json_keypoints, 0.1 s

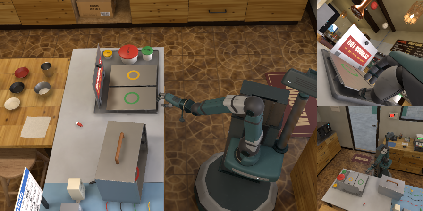R -24 -541 62, -8 -71 -70, -20 -68 71, 22, tips 15 29 124, 21 65 125, 4 65 125. Base. Camera 1184 -56 1775, -55 -23 -80, -34 94 -3
{"arm": {"points": [-14.4, -456.7, 146.5, -20.0, -527.2, 47.3, -28.2, -555.5, 76.7], "thumb": [15.2, 28.6, 124.5], "index": [21.1, 65.3, 125.3], "middle": [4.2, 65.2, 125.5]}, "base": [0.0, 0.0, 0.000]}

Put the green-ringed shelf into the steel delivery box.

{"arm": {"points": [-11.1, -470.2, 124.4, -18.3, -543.3, 27.3, -25.1, -570.7, 57.1], "thumb": [15.1, 28.8, 124.4], "index": [21.0, 64.7, 125.7]}}
